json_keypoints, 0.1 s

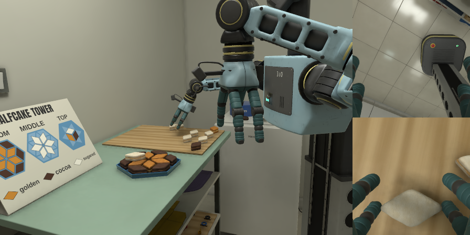R 385 -572 72, 46 -14 -88, -30 -95 0, 69, tips 19 -42 131, 19 43 131, -19 45 131, -19 -45 131. L 360 336 271, 0 0 -100, 0 -100 0, 112, tips 19 66 131, 19 -66 131, -19 -66 131, -19 66 131. Base. Camera 545 885 419, -11 -97 -21, -99 12 -4
{"right": {"points": [329.5, -554.9, 177.5, 397.8, -529.8, 72.2, 371.4, -614.6, 72.3], "thumb": [18.6, -42.5, 131.1], "index": [18.6, 42.6, 131.3], "middle": [-18.6, 44.9, 131.2], "ring": [-18.6, -44.7, 130.9]}, "left": {"points": [360.1, 336.2, 390.7, 359.9, 270.5, 270.6, 359.8, 402.2, 270.7], "thumb": [18.6, 66.1, 131.0], "index": [18.6, -66.1, 131.0], "middle": [-18.6, -66.1, 131.0], "ring": [-18.6, 66.1, 131.0]}, "base": [0.0, 0.0, 0.000]}

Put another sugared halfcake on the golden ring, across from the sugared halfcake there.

{"right": {"points": [329.6, -554.8, 178.4, 397.9, -529.4, 73.1, 371.4, -614.6, 73.2], "thumb": [18.6, -42.7, 131.1], "index": [18.6, 43.3, 131.3], "middle": [-18.6, 41.4, 131.2], "ring": [-18.6, -40.2, 131.0]}, "left": {"points": [360.2, 336.3, 390.6, 360.0, 270.3, 270.6, 359.9, 402.0, 270.5]}, "base": [0.0, 0.1, 0.000]}
